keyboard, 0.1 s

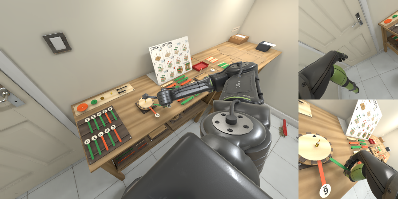R 99 561 456, 10 100 3, 22 -5 97, 4, tips 15 37 124, 23 57 125, 6 57 124, -10 43 56, -22 42 51. L -570 262 -174, 0 100 0, 66 0 -75, 96, tips 15 12 123, 21 -106 124, 4 -106 125, -13 -107 122, -28 -104 102. Base. Head -41 48. Camera 606, 0 74 67, 100 0 0

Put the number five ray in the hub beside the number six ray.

R> a1 f1 x4
